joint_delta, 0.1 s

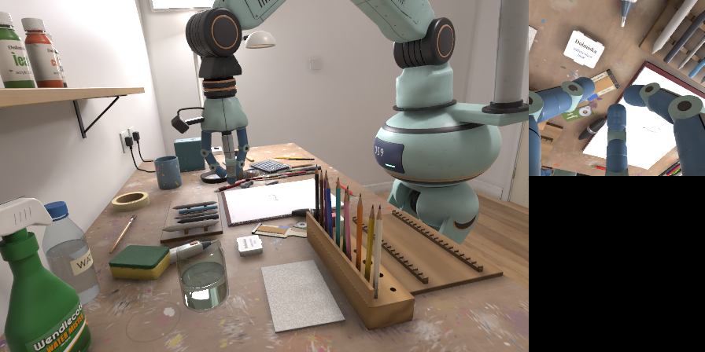R joints -22 50 70 -9 58 116, 571 215 161, -1 -10 -100, 2 -99 10, 22, tips 0 -31 147, 13 8 147, -9 5 147. Torso joints 305. Base. Camera 599 792 328, -16 -94 -30, -98 19 -7

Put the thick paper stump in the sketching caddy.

R502496506501497498501t500500501i501500500m500501499 B506510499
